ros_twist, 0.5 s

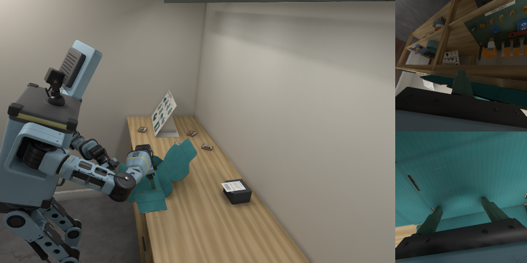R 518 -49 867, 25 0 -97, 0 100 0, 90. L 348 38 846, 58 -57 -58, 70 71 -1, 0. Base. Camera 284 -1270 1754, 33 85 -41, 94 -32 10

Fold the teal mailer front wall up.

right_twist: {linear: {x: -0.001, y: 0.000, z: 0.000}, angular: {x: 0.00, y: 0.00, z: 0.00}}
right_gripper: {position: 0.090}
left_twist: {linear: {x: 0.095, y: 0.013, z: 0.114}, angular: {x: 0.10, y: 0.08, z: -0.32}}
left_gripper: {position: 0.000}
cmd_vel: {linear: {x: 0.000, y: 0.000}, angular: {z: 0.000}}
